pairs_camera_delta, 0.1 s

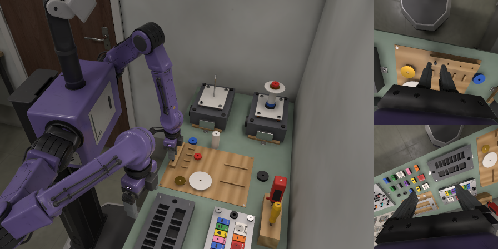R -121 204 851, -1 75 67, 45 -59 67, 94. L -62 134 1386, -1 74 67, 28 -64 72, 22. Base. Camera 1092, 1 -75 -66

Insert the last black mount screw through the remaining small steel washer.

R: position x=+0 y=+0 z=+0 | L: position x=+0 y=+5 z=+3 | base forward=+0 left=+0 turn_left=+0.0
